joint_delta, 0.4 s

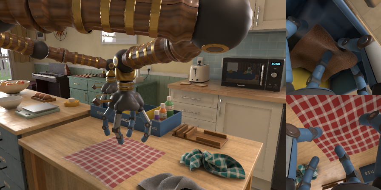R joints 64 86 -110 134 73 -79 57, 477 -252 108, 0 0 -100, 96 28 0, 44, tips 0 -47 179, 85 0 179, 0 17 179, -69 0 179. L joints 28 78 -98 62 82 -77 -54, 841 214 44, 0 1 -100, -1 100 1, 26, tips 0 28 179, 83 0 179, 0 -18 179, -82 0 179. Torso joints 412. Base. Camera -69 -758 437, 77 60 -23, 62 -79 0

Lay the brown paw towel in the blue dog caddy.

R500500500500500500500501t500500500i500500500m500500500r499500500 L502500501499501501498496t500494499i500500500m500499500r500500500 B500500500
